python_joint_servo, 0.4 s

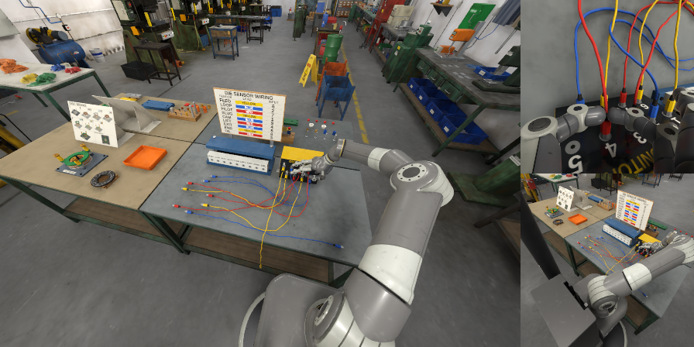R joints 26 67 45 73 -36 59 -98, 746 105 112, 4 42 -91, -4 91 42, 1, tips 0 -14 158, 30 103 172, 0 10 159, -30 104 172. Torso joints 842. Base. Camera 16 179 889, 64 19 -74, 29 -96 0
arm.servo_j([0.458, 1.163, 0.791, 1.268, -0.631, 1.024, -1.718])
arm.gripper.move(0.001)
arm.move_thumb(0.000, -0.014, 0.158)
arm.move_index(0.030, 0.103, 0.172)
arm.move_middle(0.000, 0.010, 0.159)
arm.move_ring(-0.030, 0.104, 0.172)
torso.move(0.842)
base.move(0.000, 0.000, 0.000)

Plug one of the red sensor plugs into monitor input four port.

arm.servo_j([0.461, 1.160, 0.792, 1.274, -0.631, 1.021, -1.716])
arm.gripper.move(0.018)
arm.move_thumb(0.000, -0.022, 0.159)
arm.move_index(0.030, 0.124, 0.157)
arm.move_middle(0.000, 0.020, 0.160)
arm.move_ring(-0.030, 0.125, 0.157)
